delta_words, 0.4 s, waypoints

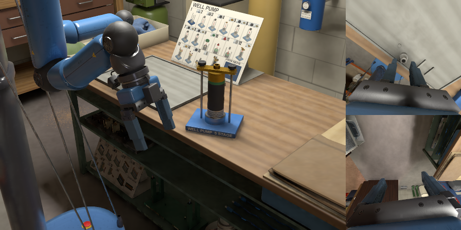R -50 506 817, 30 93 -21, 58 0 82, 94. L -199 707 1630, 0 100 0, 96 0 -27, 35. Base. Camera 794, -1 49 87, 100 2 0

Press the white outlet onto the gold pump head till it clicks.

R right 0 L right 1 down 48 near 3 tipaway 0 B500500500
